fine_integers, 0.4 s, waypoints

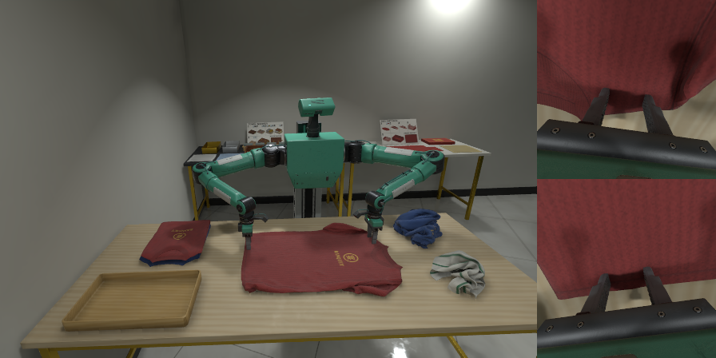R 473 -380 15, 0 1 -100, 100 0 0, 49. L 470 228 15, 1 1 -100, -100 0 -1, 49. Base. Camera 1680 -289 797, -94 1 -35, 3 100 -3
47273,-37989,1451,-22157,-22227,-132,4942,47009,22813,1452,-22211,22101,-5,4933,0,0,0

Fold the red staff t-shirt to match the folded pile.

47250,-37940,1160,-22237,-22115,-107,3944,46989,22852,1179,-22216,22103,24,3938,-4,14,0
